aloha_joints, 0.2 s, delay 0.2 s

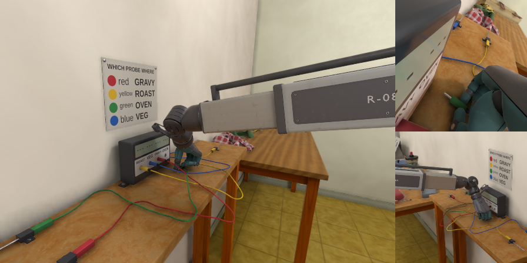R joints -17 78 155 -35 -70 102, 726 107 -5, 16 12 -98, 32 -94 -7, 0, tips 17 35 104, 19 59 104, 6 36 86, -9 31 78, -18 32 70. Torso joints 708. Base. Camera 180 510 293, 74 -64 -22, -65 -76 3
[-0.297, 1.361, 0.155, -0.615, -1.223, 1.784, 0.00, 0.017, 0.035, 0.104, 0.019, 0.059, 0.104, 0.006, 0.036, 0.086, -0.009, 0.031, 0.078, -0.018, 0.032, 0.070, 0.708, 0.000, 0.000, 0.000]

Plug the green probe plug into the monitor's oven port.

[-0.291, 1.396, 0.150, -0.583, -1.250, 1.737, 0.00, 0.018, 0.041, 0.101, 0.020, 0.052, 0.100, 0.006, 0.033, 0.079, -0.009, 0.030, 0.071, -0.016, 0.031, 0.063, 0.708, 0.000, 0.000, 0.000]
